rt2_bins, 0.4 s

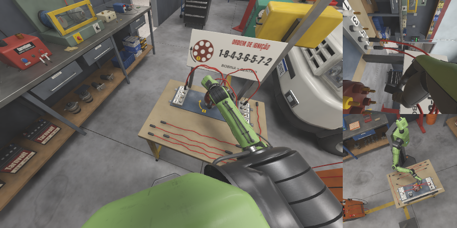R 576 -436 205, 44 -72 -54, 89 42 17, 2, tips 17 35 124, 16 59 125, 7 44 63, -10 42 56. Base. Head -18 56. Camera 118 -22 698, 53 -17 -83, -31 -95 0

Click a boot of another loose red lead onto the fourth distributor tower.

0 138 98 113 111 143 121 255 127 129 128 128 128 128 128 129 127 128 129 128 128 128 128 128 128
